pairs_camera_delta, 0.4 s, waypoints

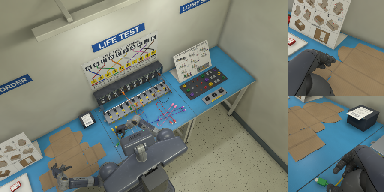R -207 346 1879, -17 89 42, -89 -32 33, 12, tips 15 28 124, 15 66 125, 7 43 74, -10 41 66, -21 39 60. L -618 534 1684, 13 -12 98, 99 10 -12, 96, tips 15 12 123, 21 -106 124, 4 -106 125, -13 -107 122, -28 -104 102. Base. Camera 1855, -5 -54 -84

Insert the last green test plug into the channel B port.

R: position x=-6 y=+39 z=+33 rotation rx=-3.3 ry=-3.8 rz=+4.8 grip=-1 thumb thumb_x=+0 thumb_y=+1 thumb_z=+0 index index_x=+0 index_y=+0 index_z=+0 middle middle_x=+0 middle_y=+0 middle_z=-1 ring ring_x=+0 ring_y=+0 ring_z=+0 little little_x=+0 little_y=+0 little_z=-1 | L: position x=+0 y=+0 z=+0
